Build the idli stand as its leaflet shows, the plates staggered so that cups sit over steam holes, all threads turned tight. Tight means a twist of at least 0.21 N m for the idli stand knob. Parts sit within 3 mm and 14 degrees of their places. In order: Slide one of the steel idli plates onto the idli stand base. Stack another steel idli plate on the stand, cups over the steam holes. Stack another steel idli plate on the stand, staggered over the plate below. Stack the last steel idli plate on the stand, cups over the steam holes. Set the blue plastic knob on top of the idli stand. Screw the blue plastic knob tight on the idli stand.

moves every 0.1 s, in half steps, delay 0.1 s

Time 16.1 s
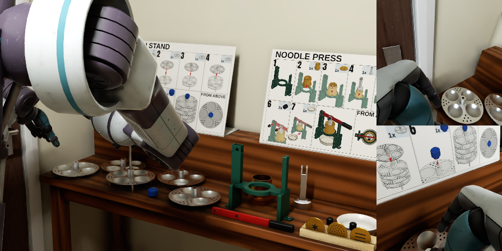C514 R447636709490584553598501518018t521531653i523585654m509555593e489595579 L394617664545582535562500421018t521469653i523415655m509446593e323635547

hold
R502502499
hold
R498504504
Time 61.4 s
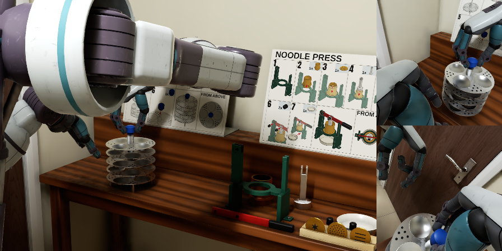C514 R457610675502600499400502506022t521538652i533580653m509580653e530551581 L433616634554582519533500406018t521469653i523415655m509446592e326635552

R498502497502580503500
R498502497502574503500
R498502497502570503500e535464473
R498502497501566502500t502522493i499489497e525448484
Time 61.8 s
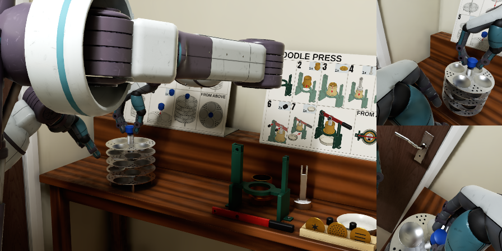C514 R457610675501600499419501558022t522538652i533580654m509580653e543545572 L433616634554582519533500406018t521469653i523415655m509446592e326635552

R496502498500564500500
R496504498500562500500e506466499
R498504497500564500500t502520493i498490497m499490496
R499504498500568500500
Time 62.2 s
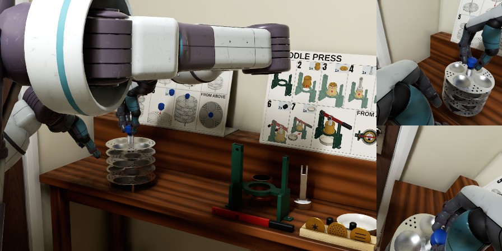C514 R457610674500600499452501588022t521538652i534579654m509580653e547536570 L433616634554582519534500406018t521469653i523415655m509446592e326634552

R499504498502572499500t502519494i498491497
R499504498501578497500t503520494i499490497e474510526
R497504499499590498500t503521493i499489497m500489496
R498504501498602497500e436512552
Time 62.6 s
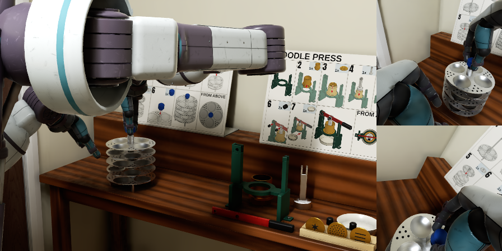C514 R456610674499600500503500600021t521538652i534580654m508580653e544537572 L433616634554582519534500406018t521469653i523415655m509446592e326634552

R498504501498610497500
R498504501500610496500e410516563
R497504499500592496500
R500504500497568495500t501515496i498493498m500493498
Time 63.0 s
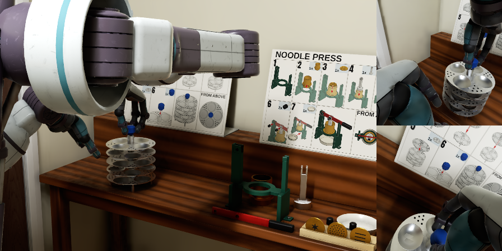C514 R456610674498600501570501572021t522538652i534580654m509580653e531541582 L433616634554582519534500406018t521469653i523415655m509446592e326634552

R500504500498534497500t500504499i499498499m500498499
R502504499498506497500t500499500i500501500m500501500
R501502497499474498500e518486491
R501500497499448498500i500501500m500501500
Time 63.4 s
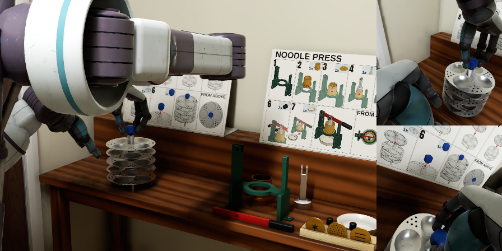C514 R456610675499600500582500557025t522536652i534581654m509581653e523543587 L433616635554582519534500406018t521469653i523415655m509446592e326635552

R501498497500416500500t500499500i500501500m500501500e570476457
R502496499500396500500t500497500i500503500m500503500
R503494498501390502500t500496500i500503500m500504500e584480438
R501496497500394504500
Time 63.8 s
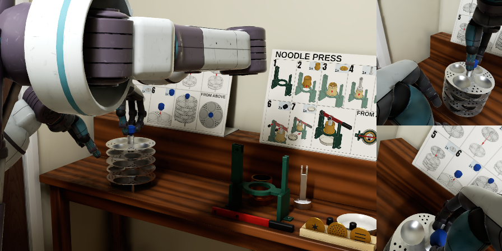C514 R456610674501600499536500593029t522534652i534584654m509584653e534538580 L433616635554582519533500406018t521469653i523415655m509446592e326634552

R502496499500406504500t500497500e554470457
R503498501500418504500t500497501i500501501m500501501
R501498502500426504500i500501501e523476481
R501502502500430504500
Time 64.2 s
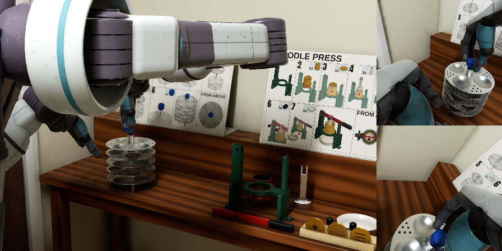C514 R456609674501600499473501596036t522530653i534586655m509587654e545533572 L433616635554582519534500406018t521469653i523415655m509446592e326635552

R501498502502434503500t500499500i500501500
R504498502501436502500
R501498502499438503500
R501500502499436503500e486526511
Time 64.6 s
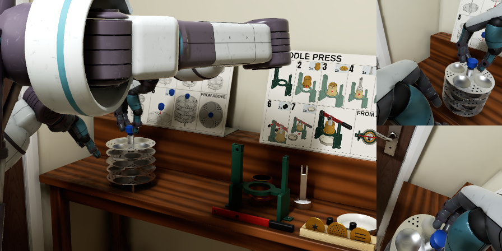C514 R457609674501600500433501574038t522529653i534587655m509587654e547533571 L433616634554582519534500406018t521469653i523415655m509446592e326635552

R499500503499434503500
R499500503501432502500
R498502501500428500500m500501500e455536533
R501502502500418500500
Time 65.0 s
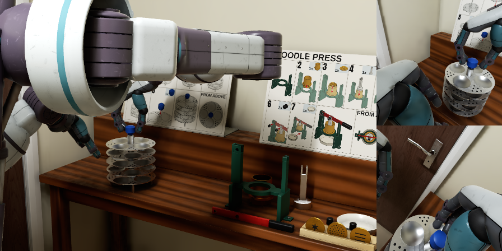C514 R457609674500600501407500536038t522529653i534587655m509587654e543540573 L433616635554582519534500406018t521469653i523415655m509446592e326635552

R498498504499408498500
R497504502497396499500e393512571
R498502504499388498500
R498498504499402498500
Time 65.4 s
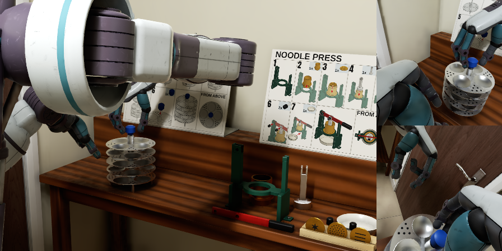C514 R457609675499600501404500471038t522529653i534587655m509588654e528545584 L433616634554582519534500406018t521469653i523415655m509446592e326635552

R496500500498424497500e400486551
R499500498498454497500
R499498498498480497500
hold
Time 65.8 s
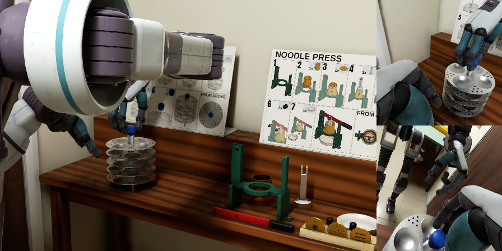C514 R457609675499600501427500431038t522529653i534587655m509588654e510543593 L433616635554582519534500406018t521469653i523415655m509446592e326634552

R500500500
hold
hold
Rt500502500i499497500m500497500
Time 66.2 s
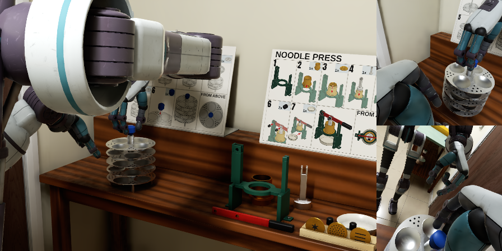C514 R457609675500600500428500431038t522529653i534587655m509588654e508543594 L433616635554582519534500406018t521469653i523415655m509446592e326634552

R501500502t500504500i499494500m500495500
R501500502500502500500i500494500m500495500
Rt500504500i500494500m500495500
R500502500500506500500t500503500m500495500
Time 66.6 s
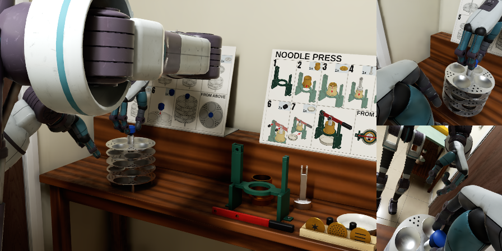C514 R457609675500600500427500432029t522532653i534581655m509583654e508543594 L433616635554582519534500406018t521469653i523415655m509446592e326634552

R500504500500512500500t499503500i500499500m500497500
R502506499500530500500t499503500m501500500
R502506499500550500500t501508498i499494498m500496498e565508472
R502504499500578500500t502517495i499489497m499491496
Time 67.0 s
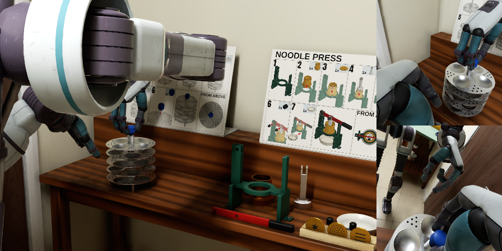C514 R457610675501600500418501443026t521534653i534580655m509581655e511544592 L432616635554582519534500406018t521469653i523415655m509446592e326634552

R502502499501600502500t503521494i498487497m499489496e617504434
R502500496502606503500t503519495i498489497
R501500497502600503500e600474433
R499502498502588503500t503517495m500491497e578460447
